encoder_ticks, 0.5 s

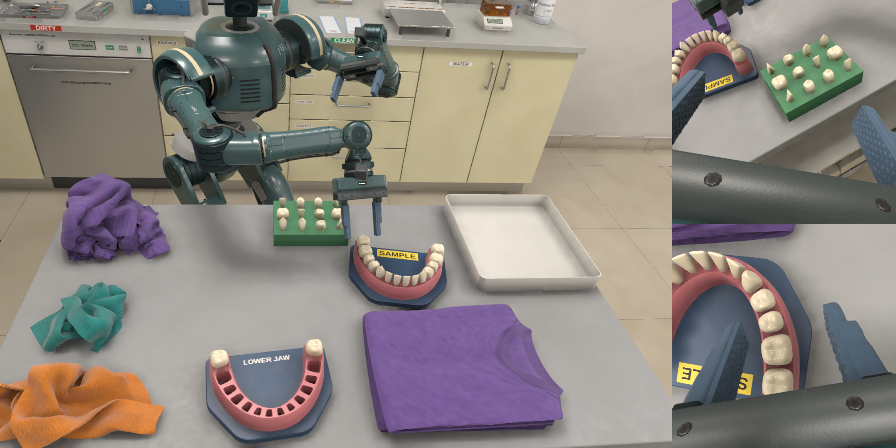R joints 89 28 -83 78 -125 93 83, 633 -212 133, 44 -33 -84, -59 -81 0, 57. L joints 52 46 -21 136 -92 72 -17, 372 73 275, 36 -82 -44, -90 -18 -39, 110. Torso joints 319. Base. Camera 1112 -986 870, -45 64 -62, 77 63 8
3064,2370,1106,2935,622,3109,2990,57,2642,2566,1805,3598,1002,2871,1855,110,319,0,0,2048

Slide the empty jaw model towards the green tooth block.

3051,2573,1109,3027,578,3016,2896,57,2642,2566,1805,3597,1003,2871,1855,110,319,0,0,2048
